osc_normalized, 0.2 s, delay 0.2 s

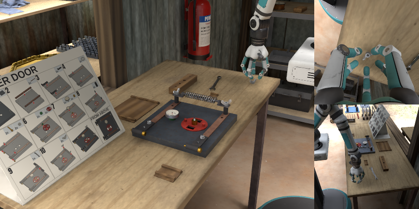R 391 -209 49, 0 0 -100, 89 -46 0, 48, tips 0 -32 147, 30 -10 147, 19 26 147, -19 26 146, -30 -10 147. Base. Camera -64 1421 704, 47 -76 -44, -86 -52 -3

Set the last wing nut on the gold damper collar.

[-0.001, -0.003, -0.054, 0.000, 0.001, -0.012, 0.45, 0.000, 0.021, 0.000, -0.022, 0.002, 0.000, -0.020, -0.022, 0.001, 0.013, -0.019, -0.002, 0.016, 0.005, 0.000, 0.000, 0.000, 0.000]
